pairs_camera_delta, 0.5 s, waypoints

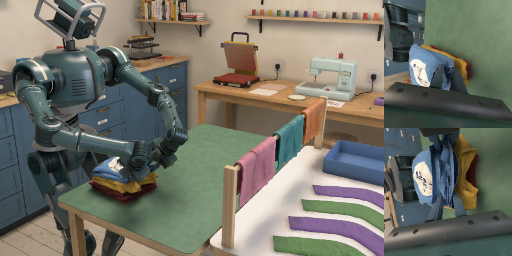R -237 179 1473, -34 47 82, 69 72 -13, 24. L -163 152 1563, -53 60 60, 62 75 -20, 20. Base. Camera 1534, 0 -94 -33

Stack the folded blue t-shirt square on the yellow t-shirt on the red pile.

R: position x=+7 y=+1 z=-4 rotation rx=-1.2 ry=+0.8 rz=-1.1 grip=+1 | L: position x=+7 y=+1 z=-5 rotation rx=-1.2 ry=+0.6 rz=-1.7 grip=+4 | base forward=+0 left=+0 turn_left=+0.0
